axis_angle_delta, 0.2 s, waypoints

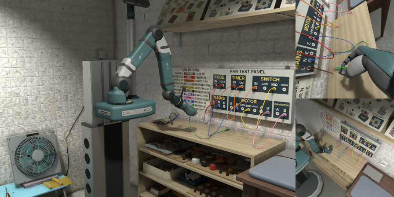R 183 485 145, -28 92 -27, 75 3 -67, 2, tips 16 34 124, 16 56 125, 7 45 64. Base. Camera 1241 -838 457, -75 65 -14, 66 75 -1

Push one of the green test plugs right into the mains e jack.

position: 3.3 -1.1 1.0; rotation: -0.26 0.57 -0.78 9.6; gripper: 0.0; thumb: 0.1 0.8 -0.2; index: 0.1 -0.7 -0.2
base: 0.0 0.0 0.0
